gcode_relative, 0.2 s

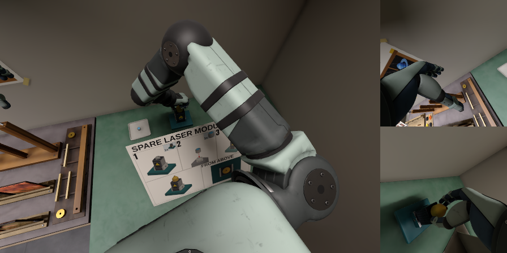R 506 -193 113, 0 0 -100, 14 -99 0, 36, tips 13 15 104, 20 64 105, 5 64 105, -8 34 55. L 524 214 425, 0 0 -100, -100 0 0, 81, tips 13 10 103, 18 -89 104, 3 -89 105, -11 -90 102. Base. Head -29 60. Camera 113 -31 685, 43 -24 -87, -48 -88 0

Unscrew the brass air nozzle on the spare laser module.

T1 G91 G1 X-0.6 Y0.8 Z0.0 A-0.3 B0.0 C-17.2 S36.6
